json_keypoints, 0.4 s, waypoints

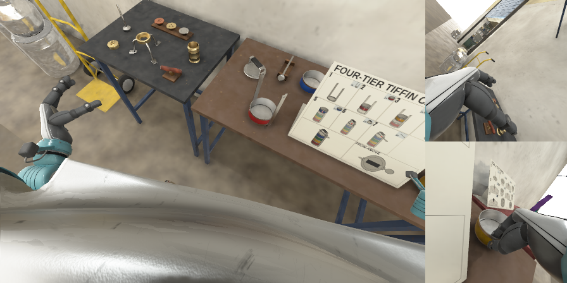R 386 -674 33, 35 -25 -90, 20 -92 34, 0, tips 14 37 124, 20 49 125, 5 53 125. L 323 412 316, 91 -41 8, -41 -91 -2, 96, tips 15 12 123, 21 -106 124, 4 -106 125. Base. Camera 89 14 690, 43 10 -90, 23 -97 0
{"right": {"points": [343.7, -643.7, 141.2, 384.2, -665.0, 29.8, 388.2, -683.4, 36.6], "thumb": [14.3, 37.1, 124.3], "index": [20.3, 49.4, 125.2], "middle": [4.5, 53.2, 124.6]}, "left": {"points": [214.1, 460.7, 306.6, 299.7, 358.9, 315.4, 346.9, 464.8, 317.5], "thumb": [15.1, 11.9, 123.1], "index": [21.2, -105.6, 124.3], "middle": [4.0, -106.2, 125.3]}, "base": [0.0, 0.0, 0.000]}

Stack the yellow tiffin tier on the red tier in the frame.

{"right": {"points": [339.5, -644.6, 157.1, 380.2, -665.8, 45.7, 384.4, -684.5, 52.7], "thumb": [17.2, 55.1, 117.7], "index": [20.4, 40.3, 120.7], "middle": [4.5, 47.2, 122.6]}, "left": {"points": [214.0, 460.5, 305.4, 299.5, 358.8, 315.7, 346.7, 464.7, 317.7]}}
